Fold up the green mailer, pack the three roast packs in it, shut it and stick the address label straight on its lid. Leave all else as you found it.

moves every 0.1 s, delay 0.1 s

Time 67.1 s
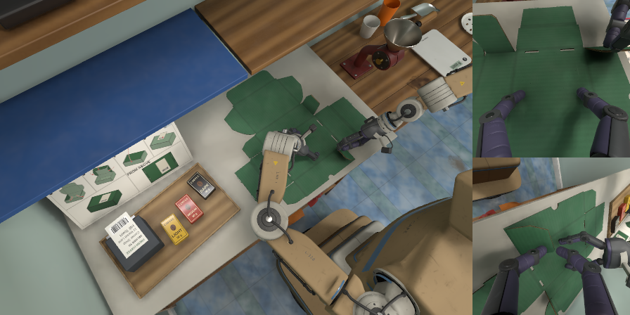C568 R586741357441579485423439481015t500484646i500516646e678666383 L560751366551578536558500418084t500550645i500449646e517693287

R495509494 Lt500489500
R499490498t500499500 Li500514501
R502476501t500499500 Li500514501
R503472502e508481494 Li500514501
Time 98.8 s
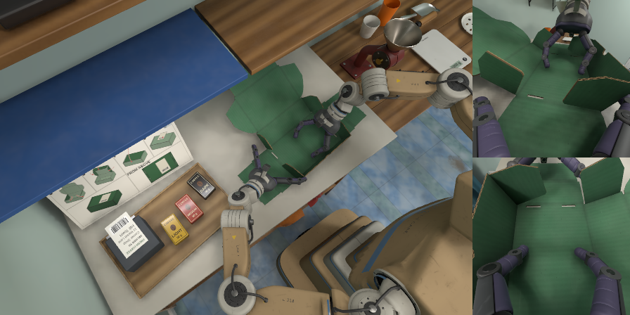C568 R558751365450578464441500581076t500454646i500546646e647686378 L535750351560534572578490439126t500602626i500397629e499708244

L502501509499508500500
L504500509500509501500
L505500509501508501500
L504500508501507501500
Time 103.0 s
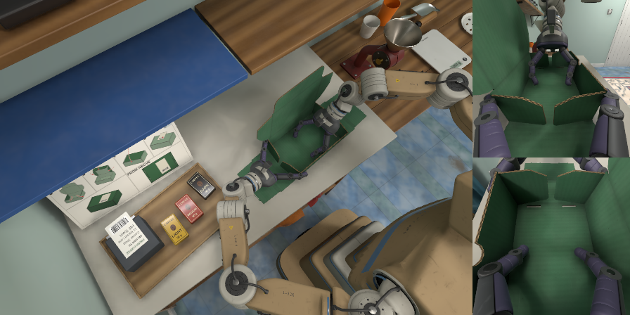C568 R558751366450579464441500581076t500454646i500546646e647685377 L540742351574524563565500424126t500584641i500406636e500708250

hold
R503503501500496500500 L505500504
R504494507500493500500 L505500503
R504480506501495500500
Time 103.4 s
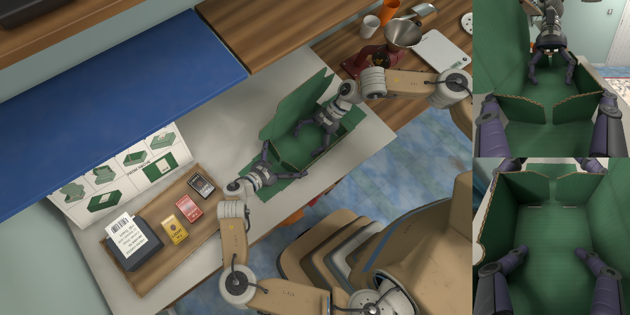C568 R558751367452579462438501579076t500454646i500546646e647685377 L540742351574524563565500424126t500580644i500408638e500708250

R505465503 Lt500492503i500508505
R510456505t500499500i500501500 Lt500496502i500509506
R514455509t500499500
R511472506 Lt500498501
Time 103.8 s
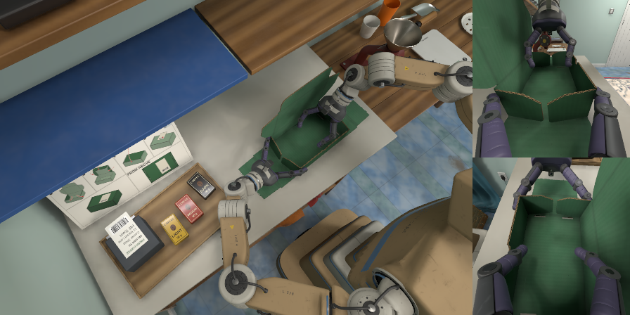C568 R562734371453579461436500577079t500452646i500547647e649674377 L540742352574524563565500424126t500574647i500409638e500708250

R505489502
hold
hold
L502500499
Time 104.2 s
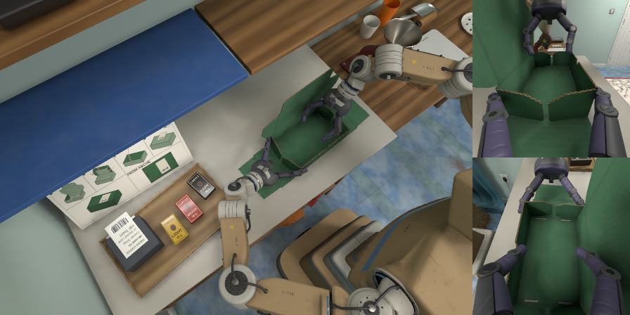C568 R562731371453579461436500577079t500452646i500548647e649673376 L540743352573524564566500425126t500574646i500410640e500708250

hold
R503500499
R504500500
hold
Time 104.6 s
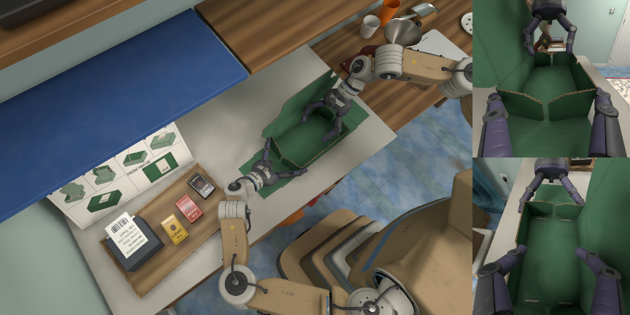C568 R563732371453579461436500577079t500452646i500548647e649673376 L540743352573524564566500425126t500574646i500410640e500708250

hold
hold
R515486510500499500500t500509500i500490500
R529473521501498501500t500512500i500488500
R537473528505495504500i500488500e528479506
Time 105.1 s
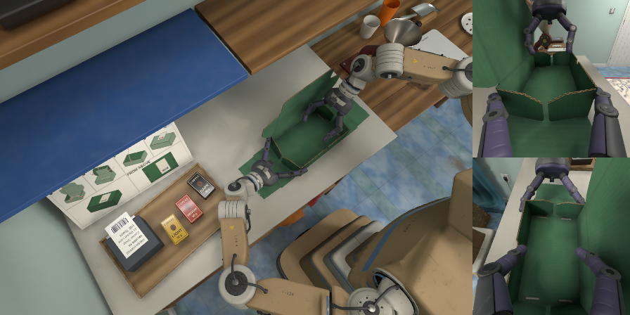C568 R565730373453579461436500577076t500454646i500546647e651672377 L540743352573524564566500425126t500574646i500410640e500708250

R540482530509490506500t500511500i500488500 Le500497503
R542491531513486508500t500512500i500488500
R542498532516484510500t500512500i500488500
R541502532517482510500t500513500i500488500
